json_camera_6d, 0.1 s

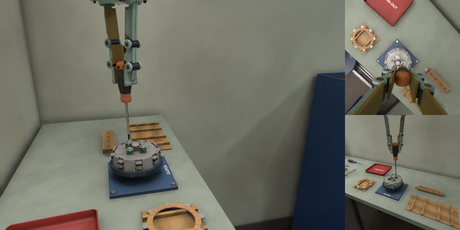R -116 -99 658, 1 95 32, -77 -20 60, 31. Base. Camera 395, 0 -95 -32
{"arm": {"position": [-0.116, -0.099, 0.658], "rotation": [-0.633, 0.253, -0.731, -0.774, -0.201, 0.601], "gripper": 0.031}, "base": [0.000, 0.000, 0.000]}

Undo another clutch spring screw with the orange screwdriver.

{"arm": {"position": [-0.118, -0.099, 0.659], "rotation": [-0.864, 0.167, -0.475, -0.503, -0.275, 0.819], "gripper": 0.021}, "base": [0.000, 0.000, 0.000]}
